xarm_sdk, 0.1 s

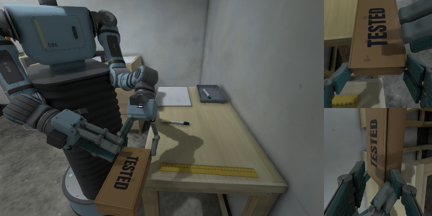R 551 -54 140, 68 56 -47, -37 -30 -88, 40. L 569 13 110, 46 -54 -70, -78 -63 -2, 80. Camera 861 -137 421, -67 56 -49, 66 75 -3
right.set_servo_cartesian([550.9, -54.4, 140.2, -118.1, 0.2, -50.8])
right.set_gripper_position(285)
left.set_servo_cartesian([568.9, 12.8, 109.9, -178.0, -45.3, -52.3])
left.set_gripper_position(569)

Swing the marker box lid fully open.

right.set_servo_cartesian([556.0, -50.7, 140.6, -118.0, 0.1, -50.9])
left.set_servo_cartesian([568.4, 12.8, 110.2, -178.0, -45.5, -52.3])
left.set_gripper_position(531)
